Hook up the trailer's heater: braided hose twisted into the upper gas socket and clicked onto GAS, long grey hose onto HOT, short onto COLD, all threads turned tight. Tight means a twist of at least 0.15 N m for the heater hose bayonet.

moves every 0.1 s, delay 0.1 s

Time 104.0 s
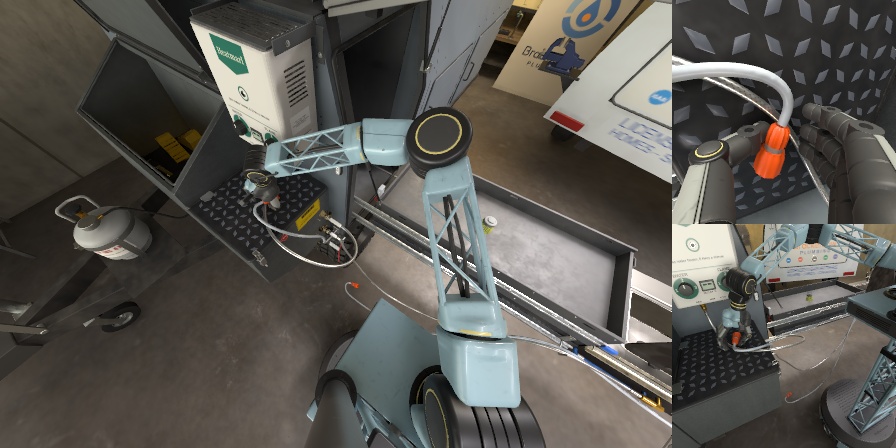C559 R430678389477594526429466561042t500469675i530534679m500534678r470535678e551576343

Rt500486501
Rt500487502
Rt500487502
hold
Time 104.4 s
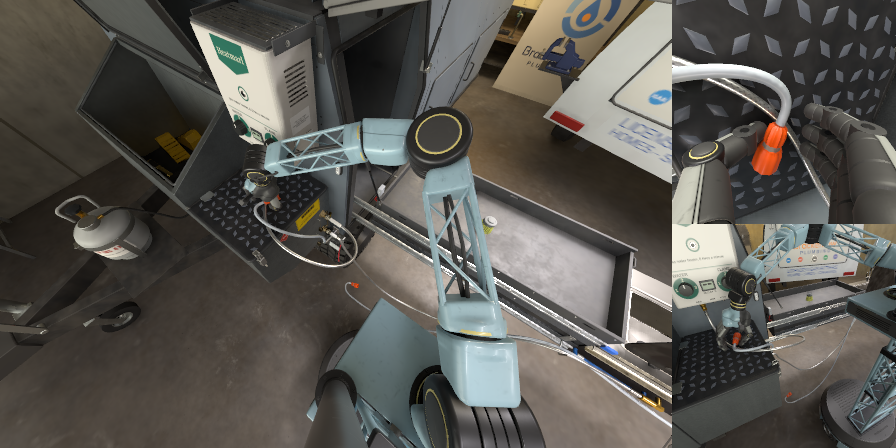C559 R430677389477594526429466561047t500465674i530535679m500535678r470535678e551576343

Rt500487502
R502502499
Rt500487503
R502502499t500487503
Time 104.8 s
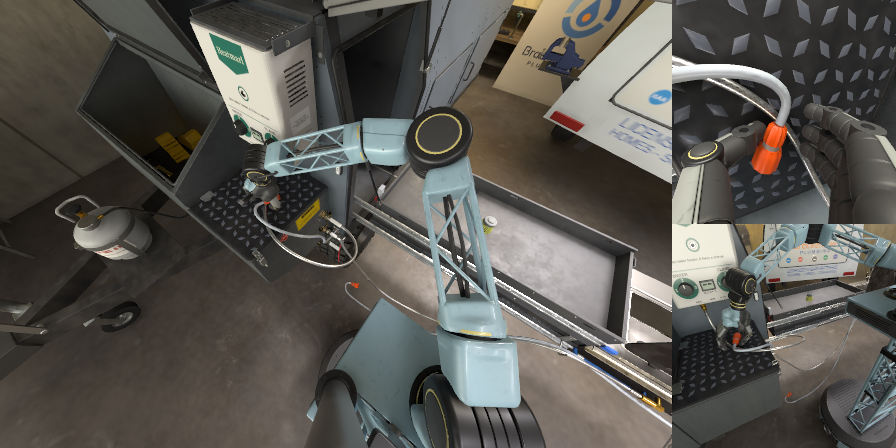C559 R430677389477594526429466561048t500463675i530535679m500535678r470535678e551575343

hold
hold
R502502499t500488502
hold
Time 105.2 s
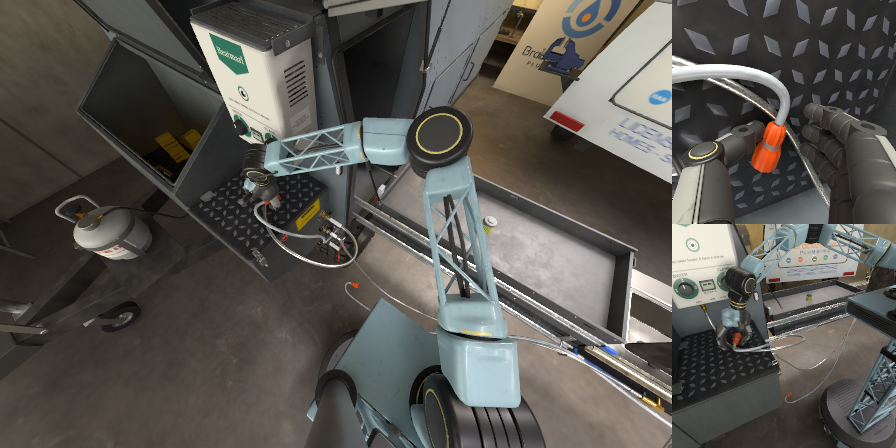C559 R430677389477594526429466561049t500463676i530535679m500535678r470535678e551575343

Rt500488502
hold
hold
hold
R505499496
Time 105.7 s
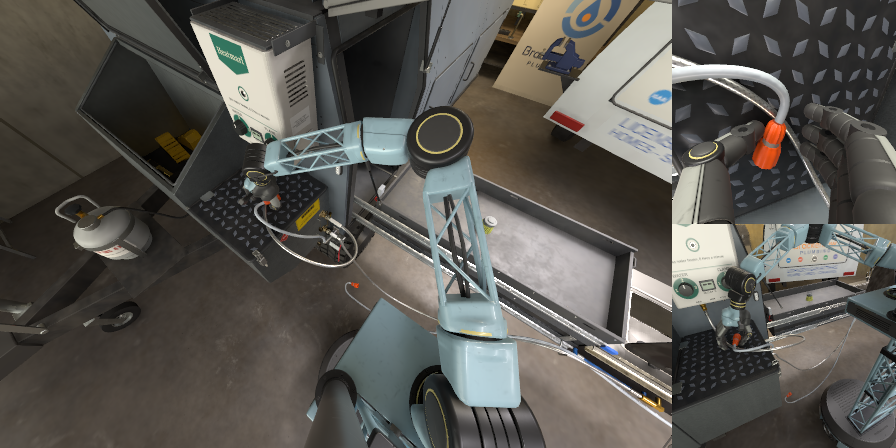C559 R430676389477594526429466561050t500461676i530535679m500535678r470535678e551575343

R509494493
R511487491t500491501
R511481492t500497500
R509477491500501500500t500507499
